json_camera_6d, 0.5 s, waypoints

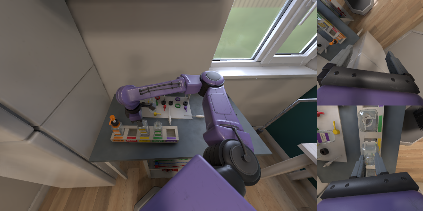R -98 89 576, 10 62 78, 16 77 -62, 27. L -399 63 104, 0 69 72, -79 44 -43, 94. Base. Head -38 46. Camera 652, 0 -69 -72
{"right": {"position": [-0.098, 0.089, 0.576], "rotation": [0.982, -0.186, 0.022, 0.159, 0.766, -0.622], "gripper": 0.027}, "left": {"position": [-0.399, 0.063, 0.104], "rotation": [0.614, 0.569, -0.547, -0.789, 0.442, -0.426], "gripper": 0.094}, "base": [0.000, 0.000, 0.000], "head": [-0.661, 0.804]}

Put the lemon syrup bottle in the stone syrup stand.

{"right": {"position": [-0.088, 0.091, 0.592], "rotation": [0.988, -0.114, 0.105, 0.155, 0.717, -0.679], "gripper": 0.022}, "left": {"position": [-0.399, 0.063, 0.103], "rotation": [0.614, 0.570, -0.547, -0.789, 0.442, -0.426], "gripper": 0.094}, "base": [0.000, 0.000, 0.000], "head": [-0.661, 0.804]}
